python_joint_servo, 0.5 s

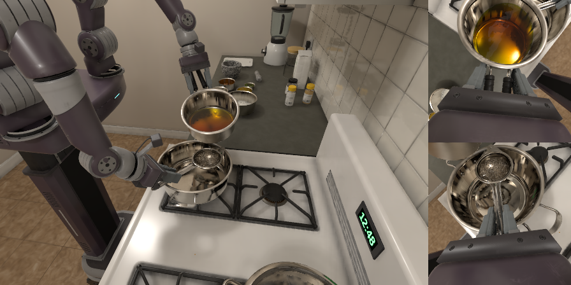R joints 22 12 64 95 101 43 11, 419 -169 113, 47 54 -70, 76 -65 1, 19. L joints -1 7 26 110 44 26 75, 450 116 242, 28 -31 -91, -90 -41 -13, 54. Torso joints 864. Camera 611 -603 590, -13 78 -62, 99 15 -1
right.servo_j([0.378, 0.210, 1.118, 1.662, 1.764, 0.755, 0.186])
right.gripper.move(0.019)
left.servo_j([-0.012, 0.130, 0.456, 1.921, 0.773, 0.452, 1.311])
left.gripper.move(0.054)
torso.move(0.864)

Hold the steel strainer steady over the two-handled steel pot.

right.servo_j([0.378, 0.209, 1.120, 1.663, 1.766, 0.756, 0.184])
right.gripper.move(0.000)
left.servo_j([-0.005, 0.115, 0.463, 1.911, 0.811, 0.495, 1.263])
left.gripper.move(0.044)
